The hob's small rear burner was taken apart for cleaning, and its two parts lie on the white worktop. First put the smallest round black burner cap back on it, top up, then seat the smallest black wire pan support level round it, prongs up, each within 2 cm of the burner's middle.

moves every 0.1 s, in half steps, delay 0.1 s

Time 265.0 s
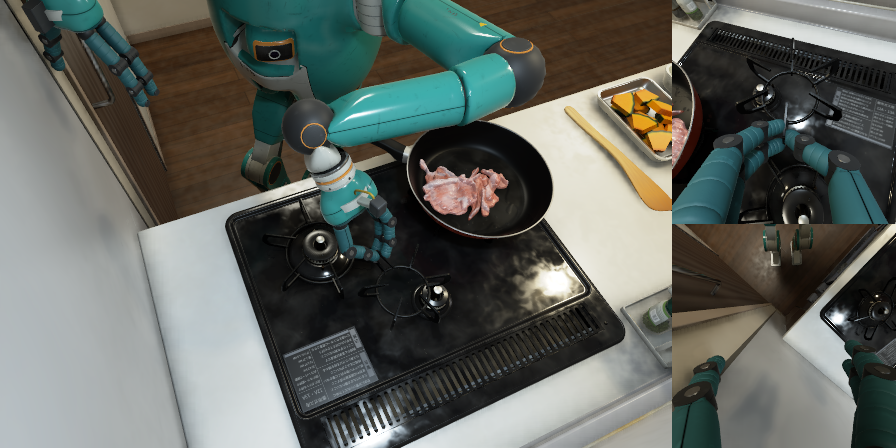C559 R423617376500600501593501462126t500425646i512574647m488574647e460593432 L523666334544583466428510431000t500507644i512494646m488494646e567615379

L557510512500492498500e539498526
L557514510
L543528510
L525538506
L510546501
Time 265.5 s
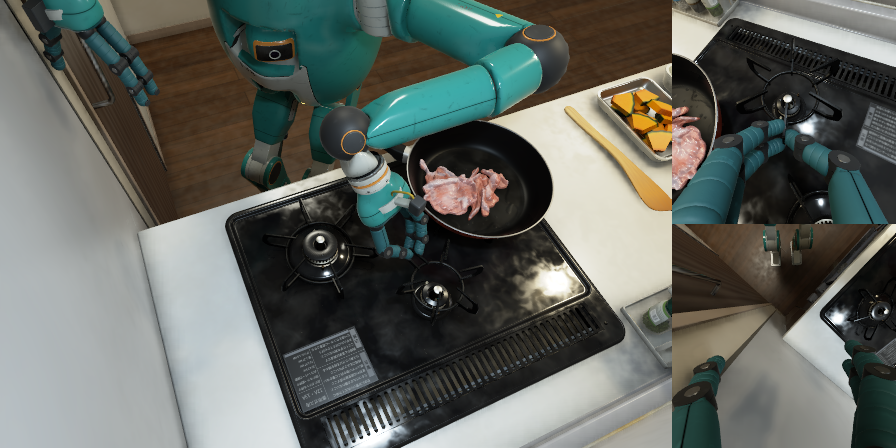C559 R423617376500600501593501462126t500425646i512574647m488574647e460593432 L536671337546583468432510427000t500507644i512494646m488494646e577614386

L502546500
L498534500498500500500
L500522500
L500514500
L500506500
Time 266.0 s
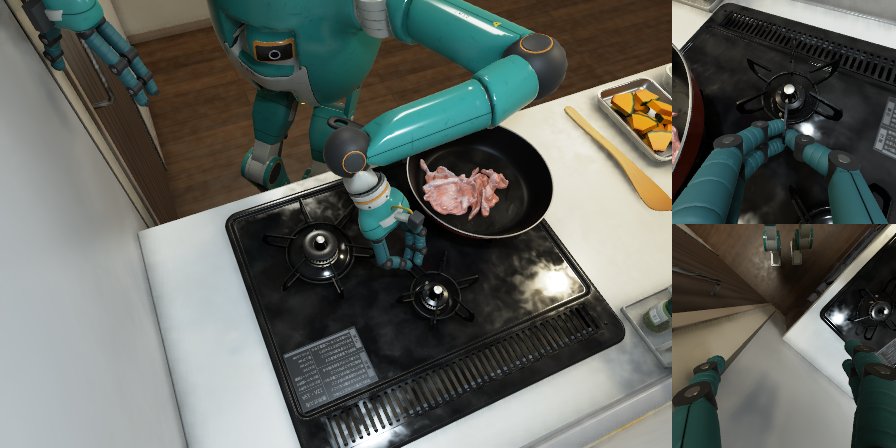C559 R423617376500600501593501462126t500425646i512574647m488574647e460593432 L537680337546583468433510427000t500507644i512494646m488494646e578618385

L500502500
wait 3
Lt500473483i500524486
hold
hold
L498506500500498498500
